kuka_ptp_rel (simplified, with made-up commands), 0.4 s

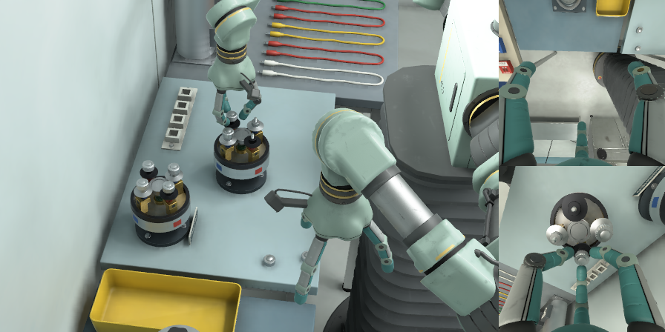R joints 105 25 -112 96 -103 87 -141, 510 -108 157, 0 0 -100, 100 4 0, 29, tips 0 -22 147, 19 11 147, -20 11 147. L joints 125 78 -93 119 -129 149 -80, 329 412 329, 0 0 -100, 45 -89 0, 142, tips 0 82 147, 71 -41 147, -71 -41 147. Torso joints 385. Base. Camera 429 1178 1266, 2 -71 -70, -100 -5 2

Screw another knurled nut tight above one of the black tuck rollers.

R: GRIP(22.2)
R: SET_thumb({thumb_x 0.0, thumb_y 6.1, thumb_z 0.0})
R: SET_index({index_x -4.9, index_y -3.6, index_z -0.1})
R: SET_middle({middle_x 5.2, middle_y -2.0, middle_z 0.0})
